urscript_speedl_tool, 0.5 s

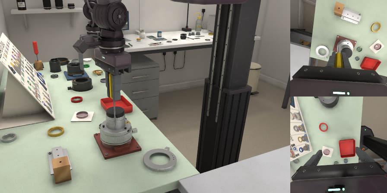R -186 296 984, 0 100 0, 91 0 41, 110. L -83 278 650, 0 100 0, -59 0 81, 20. Base. Camera 471, 0 40 92, 100 -1 0

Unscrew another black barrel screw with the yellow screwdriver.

speedl(in_tool([0.000, 0.000, 0.000, 0.00, 0.00, 0.00]), a=5) # right
rq_move(0) # right
speedl(in_tool([-0.049, -0.001, 0.000, 0.00, 0.01, 2.11]), a=5) # left
rq_move(255) # left
set_base([0.000, 0.000, 0.000])
